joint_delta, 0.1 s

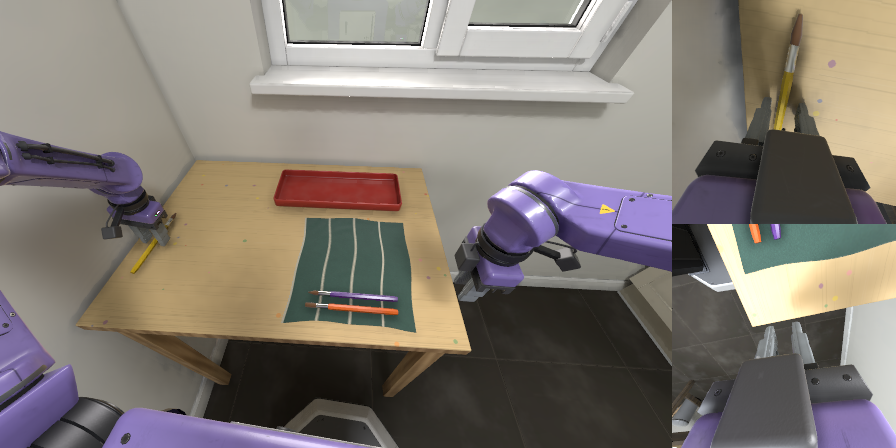R joints 153 50 38 130 96 85 120, 379 -202 105, 0 0 -100, 100 4 0, 24. L joints 148 31 -19 92 -15 -54 3, 468 534 18, -1 14 -99, 2 -99 -14, 36. Torso joints 622. Base. Camera 128 10 535, 66 9 -75, 13 -99 0

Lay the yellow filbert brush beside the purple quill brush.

L498501500500499503499500 B500500500
